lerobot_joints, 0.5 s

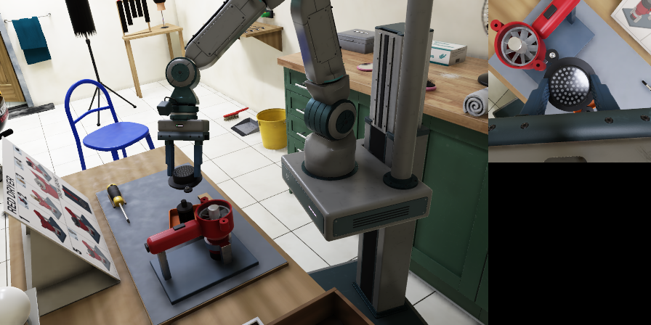R joints -18 7 -12 120 32 44 102, 487 122 198, 19 36 -92, 89 -46 0, 55. Torso joints 481. Base. Camera 514 949 647, -18 -86 -48, -96 25 -9
{"j1.pos": -17.7, "j2.pos": 7.3, "j3.pos": -12.2, "j4.pos": 119.9, "j5.pos": 31.5, "j6.pos": 43.7, "j7.pos": 101.6, "grip.pos": 50, "t1.pos": 480.6, "forward.pos": 0.0, "left.pos": 0.0, "turn_left.pos": 0.0}

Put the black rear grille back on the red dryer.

{"j1.pos": -25.1, "j2.pos": 7.4, "j3.pos": -5.2, "j4.pos": 120.0, "j5.pos": 30.6, "j6.pos": 43.0, "j7.pos": 102.6, "grip.pos": 41, "t1.pos": 480.6, "forward.pos": 0.0, "left.pos": 0.0, "turn_left.pos": 0.0}
